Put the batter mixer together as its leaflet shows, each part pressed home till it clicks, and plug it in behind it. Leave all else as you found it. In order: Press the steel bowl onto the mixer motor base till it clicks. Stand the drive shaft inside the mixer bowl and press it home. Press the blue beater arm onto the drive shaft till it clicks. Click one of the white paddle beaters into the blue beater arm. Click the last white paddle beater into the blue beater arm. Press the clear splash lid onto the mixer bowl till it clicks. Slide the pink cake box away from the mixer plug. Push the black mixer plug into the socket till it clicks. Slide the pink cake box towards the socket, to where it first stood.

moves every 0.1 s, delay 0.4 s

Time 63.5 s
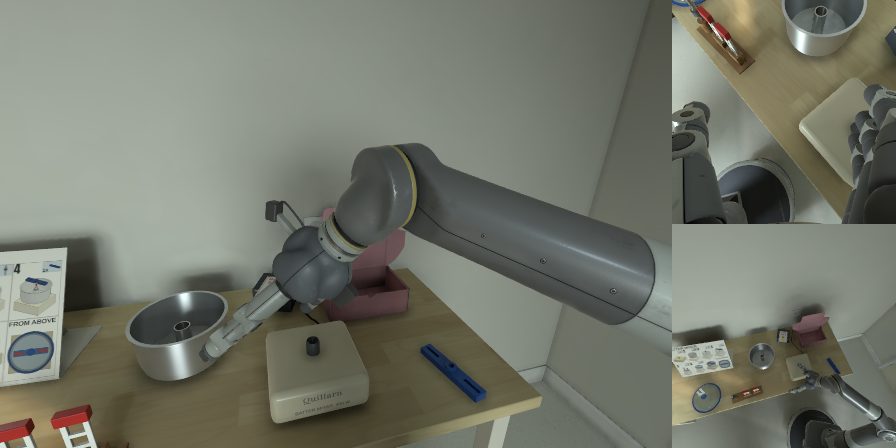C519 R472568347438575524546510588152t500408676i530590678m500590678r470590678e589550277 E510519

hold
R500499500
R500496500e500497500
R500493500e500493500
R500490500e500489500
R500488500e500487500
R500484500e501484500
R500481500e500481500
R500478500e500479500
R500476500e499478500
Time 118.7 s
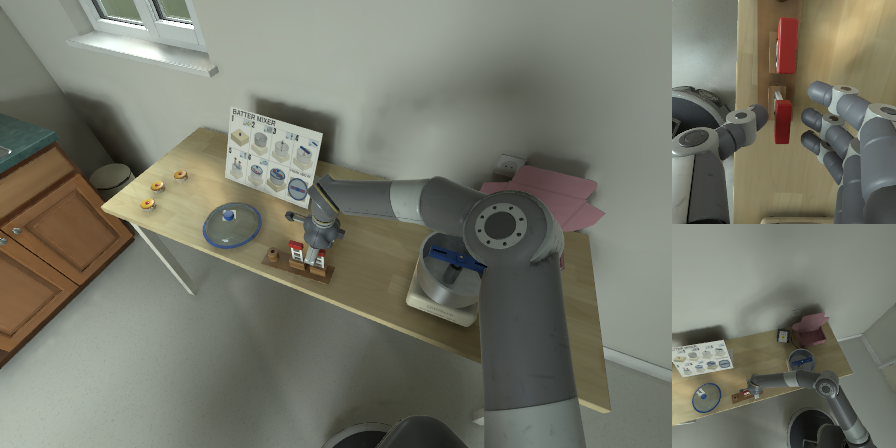C551 R484693382484598513532492594020t500477676i530533678m500520677r470532678e558581312 E548551

Rt500512497
Rt500516496
Rt500519494
Rt500521493
hold
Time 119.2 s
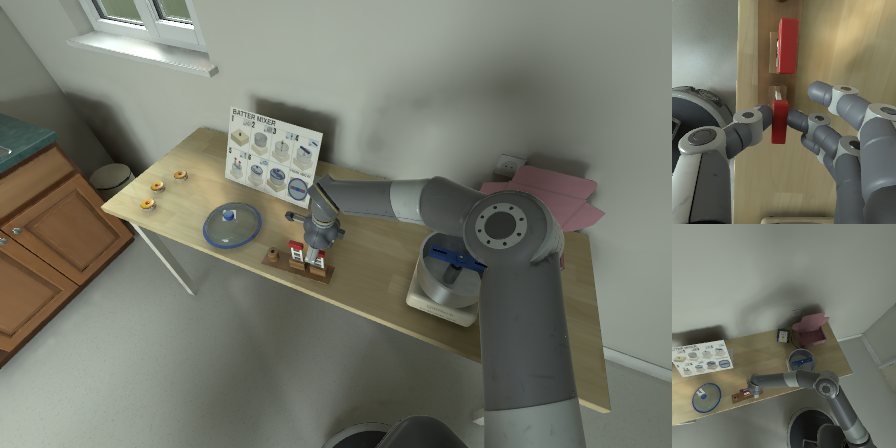C551 R484693382484598513532492594011t500477677i530533678m500511674r470532678e558581312 E548551

R500498500
R500491500
R500481500
R501470500
R501463500e504483491
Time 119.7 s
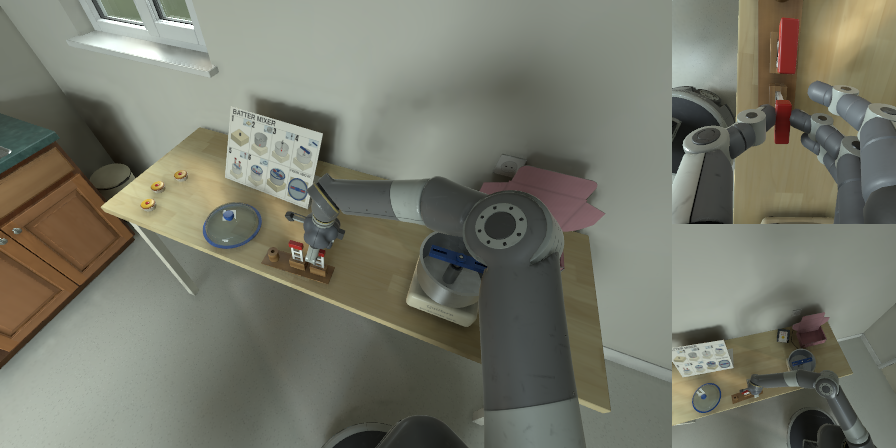C551 R484693382484598513532493594010t500481677i530533678m500515675r470532678e558581312 E548551

R500459500e504482490
R500458500e502482490
R500457499
R501457499
R504457499
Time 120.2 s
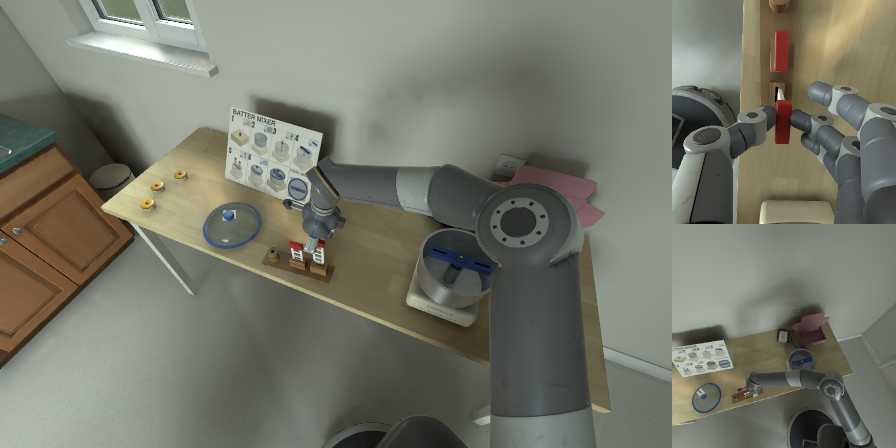C551 R484678383484598514532492594010t500482677i530532678m500515675r470532678e559575309 E548551

R508457499
R516459497
R522462495e514483484
R530468493500501500500e519484482
R538474492e522483479
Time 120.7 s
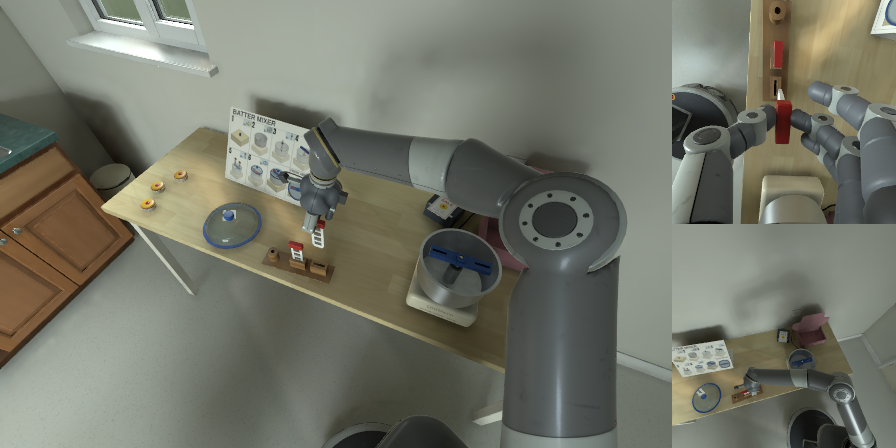C551 R485655382484598514532492594010t500482677i530532678m500515675r470532678e560564302 E548551

R544482491e524485478
R547489490499501499500e525487478
R548495490e526490478
R549498490500501500500
R550500489500501500500
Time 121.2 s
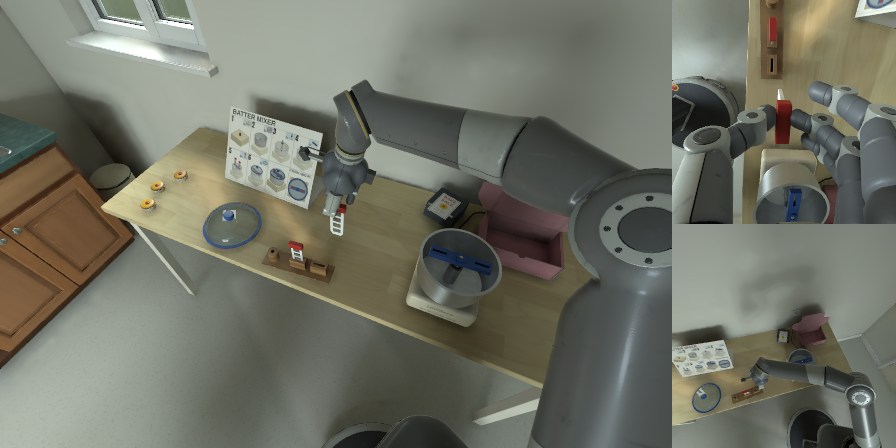C551 R501637379484598515533491594010t500482677i530533678m500515675r470532678e568554292 E548551

R550499489
R550500490499501499500
R550500490e521497479
R549500489500501500500e521499479
R550500489500501500500e519498479
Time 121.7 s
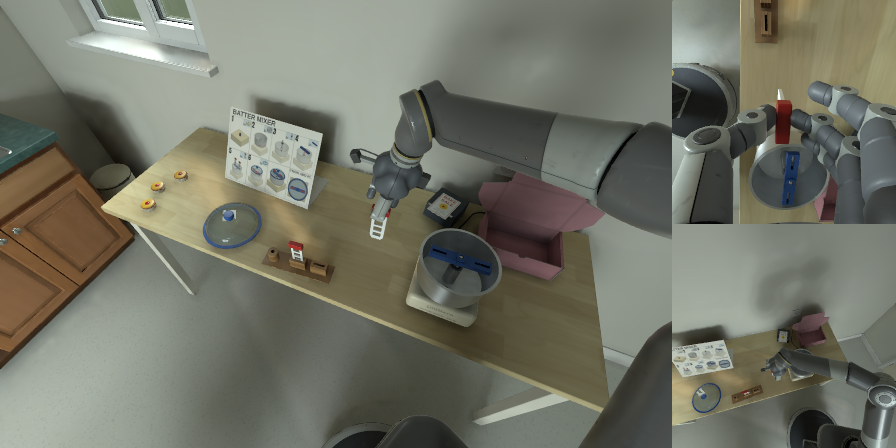C551 R528635373485598515535491593010t500482677i530532678m500515675r470532678e582548279 E548551

R550500489e517499480
R550500490500501499500e516500481
R550500490
R550500490
R550500489499501499500
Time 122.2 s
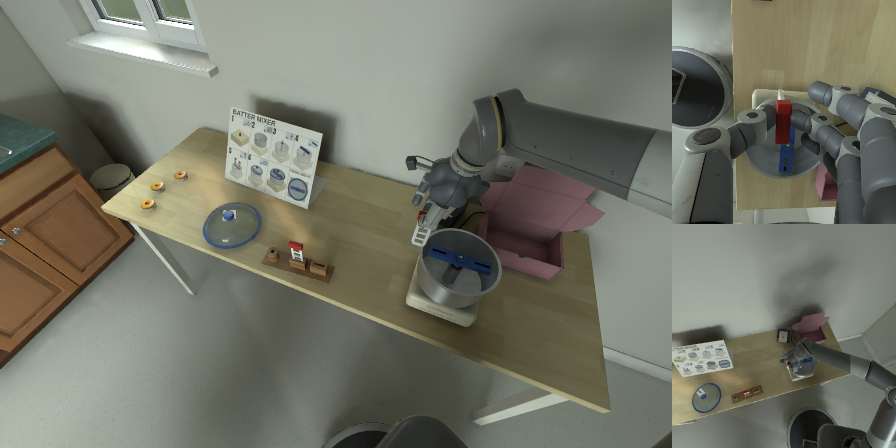C551 R555635367486598515536491593010t500482677i530532678m500515675r470532678e594546266 E548551

R549501490
R544503491500501500500
R538507492e514507489
R525512494500501499500e511507495
R510514498
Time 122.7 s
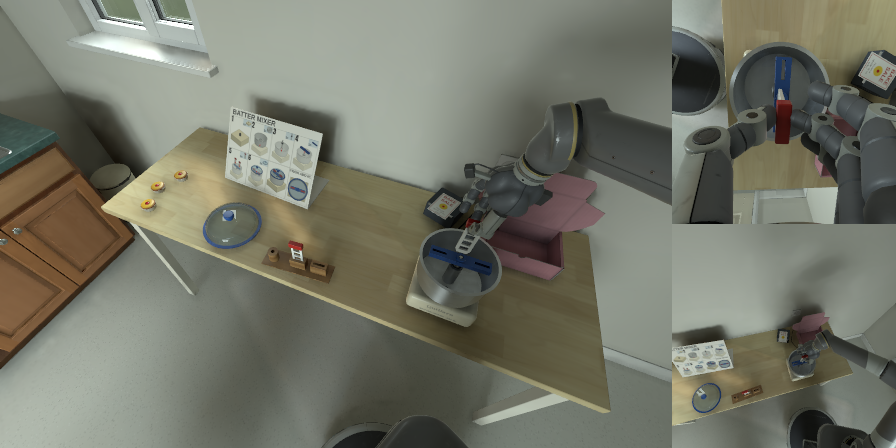C551 R583635362487598515537490592010t500482677i530532678m500515675r470532678e602546256 E548551

R502510500
hold
hold
hold
hold
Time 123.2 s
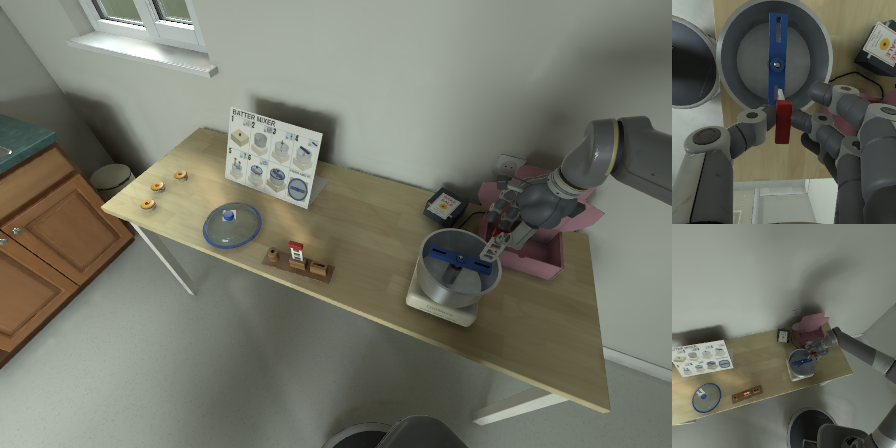C551 R597640359487598516538490592010t500482677i530533678m500515675r470532678e608549252 E548551

hold
R499500500
hold
hold
hold
R500500500499499501500
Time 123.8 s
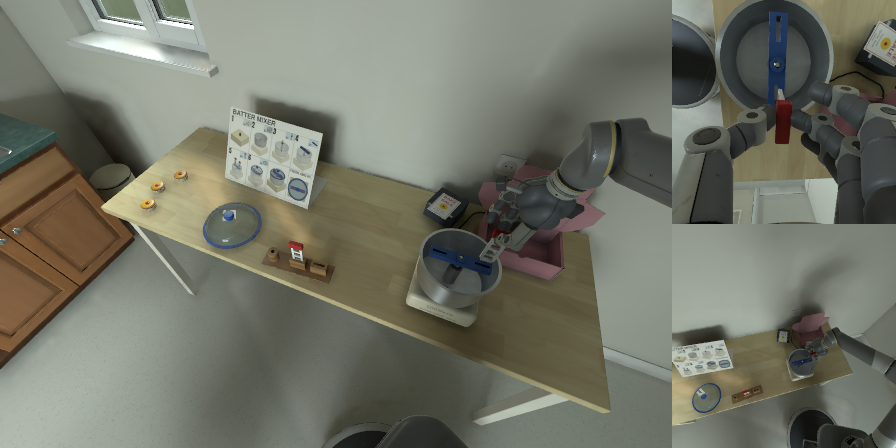C551 R597640359488598516538490592010t500482677i530533678m500515675r470532678e608549252 E548551

R500500500498499502500
R501501500498499502500
R501502500498499501500
R500505500
R499509500
